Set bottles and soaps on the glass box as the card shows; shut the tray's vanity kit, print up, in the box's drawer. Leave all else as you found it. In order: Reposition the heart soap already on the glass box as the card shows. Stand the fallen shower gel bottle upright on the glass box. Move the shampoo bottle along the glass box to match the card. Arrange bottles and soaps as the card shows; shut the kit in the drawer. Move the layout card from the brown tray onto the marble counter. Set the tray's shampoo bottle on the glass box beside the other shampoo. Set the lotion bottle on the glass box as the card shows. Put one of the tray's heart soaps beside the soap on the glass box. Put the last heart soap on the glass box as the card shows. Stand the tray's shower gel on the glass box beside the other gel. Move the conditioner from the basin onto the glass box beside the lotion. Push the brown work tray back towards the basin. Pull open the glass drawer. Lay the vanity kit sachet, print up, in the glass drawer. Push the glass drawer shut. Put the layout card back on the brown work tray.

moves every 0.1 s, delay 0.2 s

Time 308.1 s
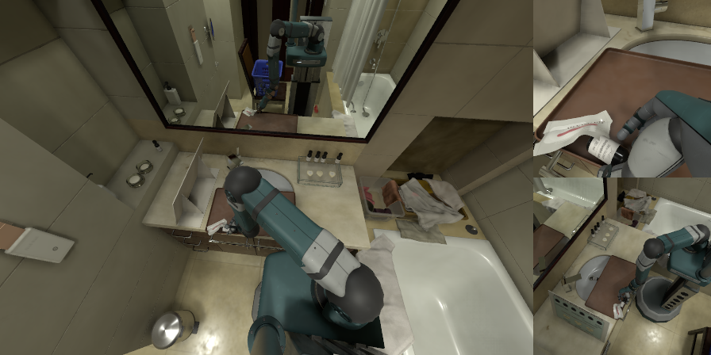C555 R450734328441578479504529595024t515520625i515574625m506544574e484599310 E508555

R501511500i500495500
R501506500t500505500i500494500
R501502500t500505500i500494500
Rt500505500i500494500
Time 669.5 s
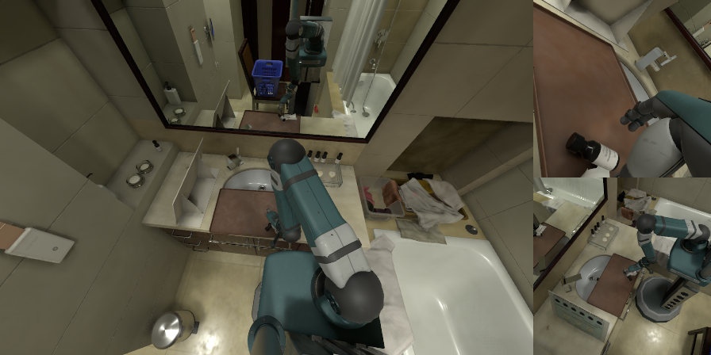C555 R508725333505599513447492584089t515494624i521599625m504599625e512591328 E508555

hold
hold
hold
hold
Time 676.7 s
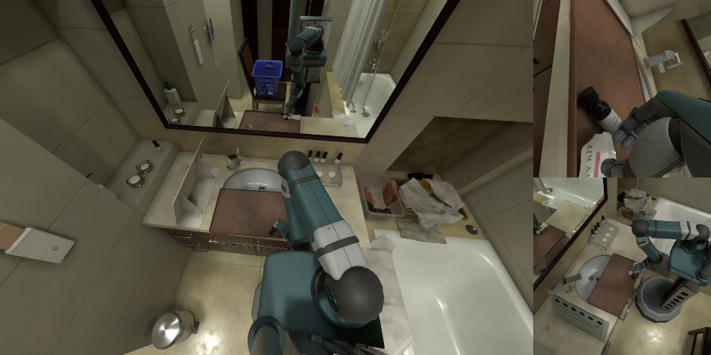C555 R523736328522593530435491575023t515527624i521566625m504566626e520612335 E508555

R500508500
hold
hold
Rt501496502
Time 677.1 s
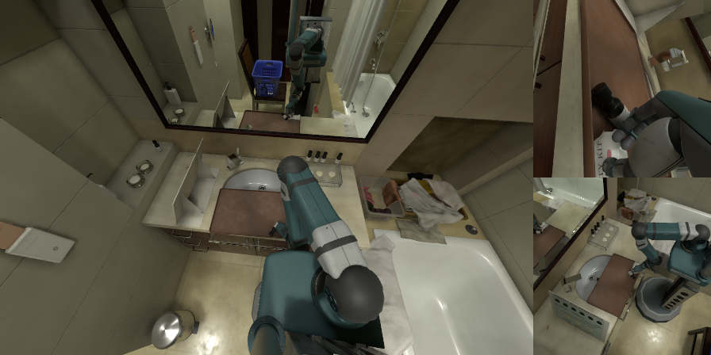C555 R524740328522593529435491575021t515530623i521565625m504566625e520615336 E508555

Ri501501501
Rt501495502
Ri501502501
R499503502t501494501i500502500
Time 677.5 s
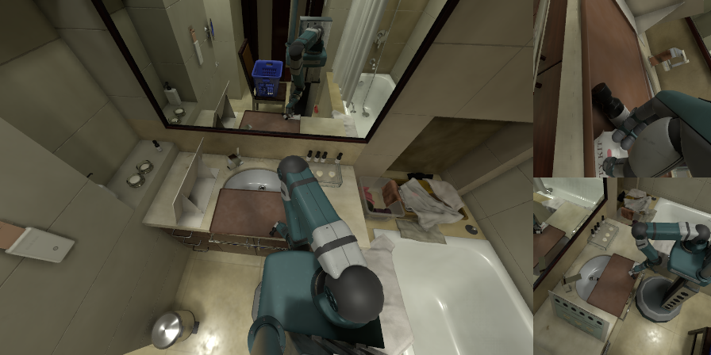C555 R524740328522593529435492576020t515530624i521565626m504566625e520615336 E508555

R495503505501499500500t501493501
R489503509501497500500
R485503512501496500500t501495501
R483503514500496500500
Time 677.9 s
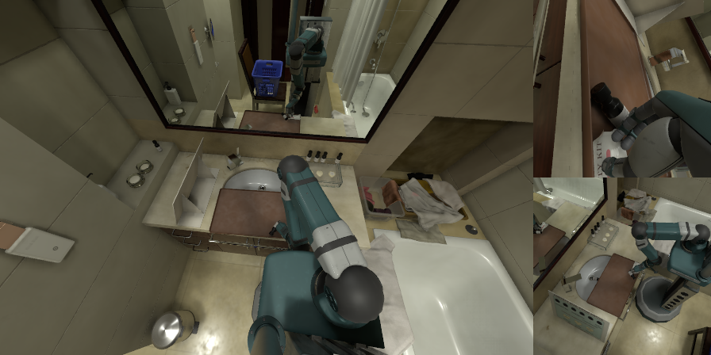C555 R523739329522593530434491575023t515526625i521565625m504566625e519614335 E508555

R483503514500497501500i501505500m500503500
R483504514500497500500t501501500i501510502
R484503514500497500500t502504500
R484505515500496499500i501511503m501505502
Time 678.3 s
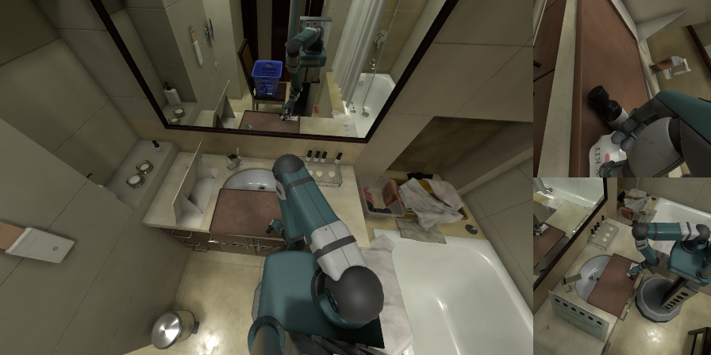C555 R516739333519593531431491572024t515523625i521561624m504563624e515611334 E508555

R484503514500497500500t501504499
R483504514499497500500i501510502
R484502514499497499500i501504501m500501501
R485502512499497499500
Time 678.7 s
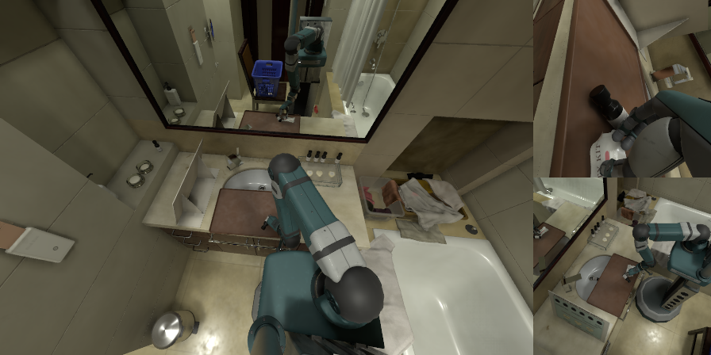C555 R510739338518593532428490568025t514527625i521568626m504566625e512608332 E508555

R485501512500497500500i500502500
R485502512
R485502513500498500500i500502500
R484502513500498500500t503501501m500500499
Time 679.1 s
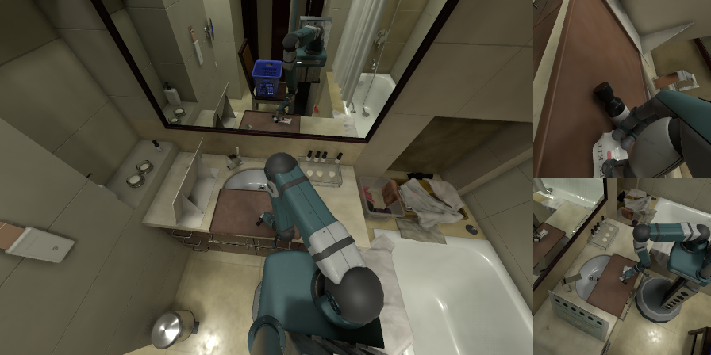C555 R504739343517593533425491565024t514528624i521567626m504566626e509606330 E508555

R484503512500498500500
R484503512500498500500m500501500
R484503513500498500500t504502500i500503501
R484504513500498500500t504503500
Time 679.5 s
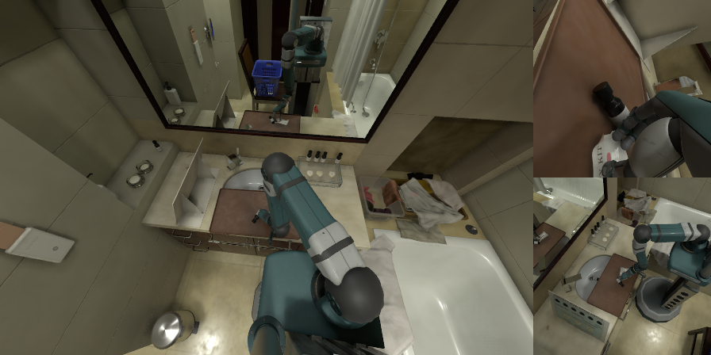C555 R497739349516593533423491563024t513526625i521566625m504565624e507605329 E508555

R488504509t504503499
R493503505t505504499m500503501
hold
Ri501503501
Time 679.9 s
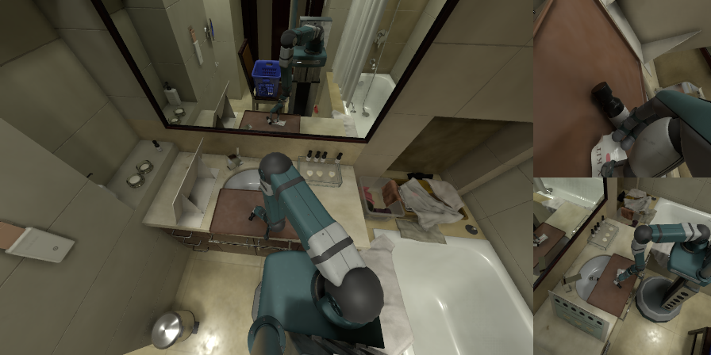C555 R494739352516593533422492561024t514526625i521566625m504565625e505604328 E508555

hold
hold
R499503500i500501500
hold
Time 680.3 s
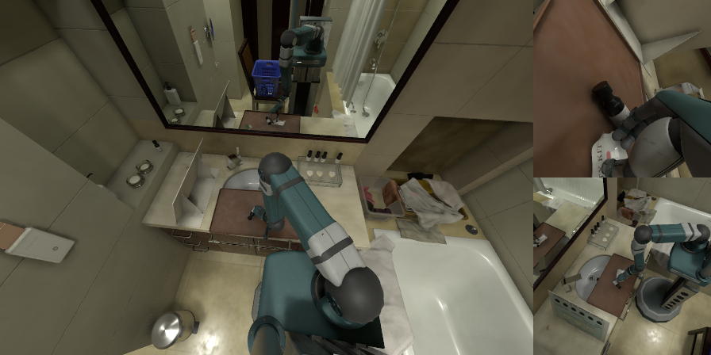C555 R493739352516593533421491561024t515527624i521567626m504567626e505604328 E508555

Rt505502500
hold
Ri500501500m500501500
hold
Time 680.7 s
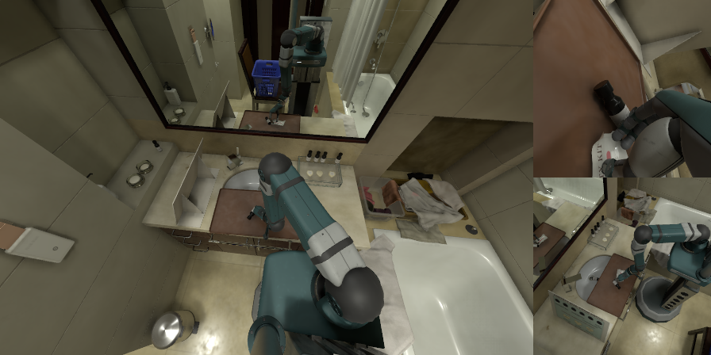C555 R493740352516593533421491561024t515528624i521567626m504567626e505604328 E508555

hold
Ri500501500
Ri500499500
hold
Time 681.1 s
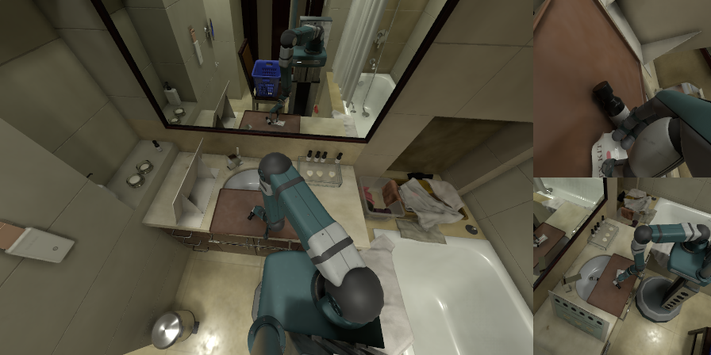C555 R493740352516593533421491561024t515528624i521567625m504566625e505604328 E508555

hold
Rt506501501i500501500
hold
hold
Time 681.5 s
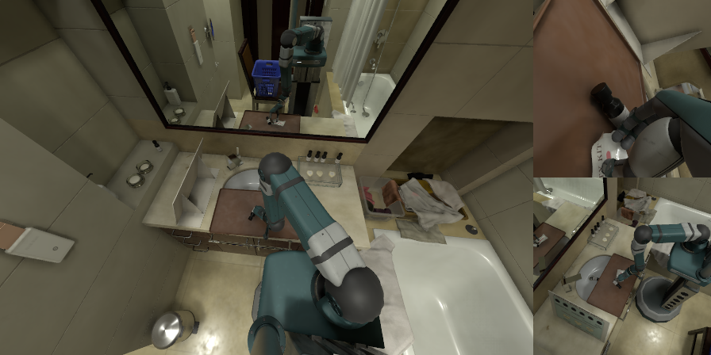C555 R493740352516593533421491561023t515528624i521565625m504567625e505604328 E508555

hold
hold
hold
Rt506501500
